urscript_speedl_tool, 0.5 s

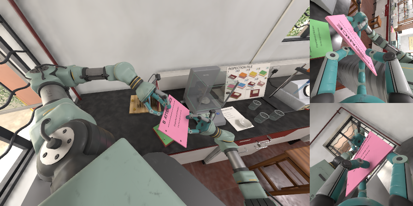R 159 397 309, -84 -47 27, -45 88 14, 57, tips 0 14 130, 37 30 147, -38 29 147. L 47 345 309, 75 54 -37, 52 -84 -17, 30, tips 0 20 146, 22 -12 146, -22 -11 147. Base. Head 43 45. Camera 1529, 0 71 70, 100 0 0

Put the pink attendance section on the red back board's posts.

speedl(in_tool([0.008, 0.021, -0.053, -0.05, 0.06, -0.03]), a=5) # right
rq_move(179) # right
set_thumb([0.000, 0.000, 0.000]) # right
set_index([0.000, 0.000, 0.000]) # right
set_middle([0.000, 0.000, 0.000]) # right
speedl(in_tool([0.002, -0.018, -0.053, 0.12, 0.00, -0.05]), a=5) # left
rq_move(214) # left
set_thumb([0.000, 0.000, 0.000]) # left
set_index([-0.008, 0.003, 0.001]) # left
set_middle([0.009, 0.002, 0.000]) # left
set_base([0.000, 0.000, 0.000])
set_head([0.00, 0.00])
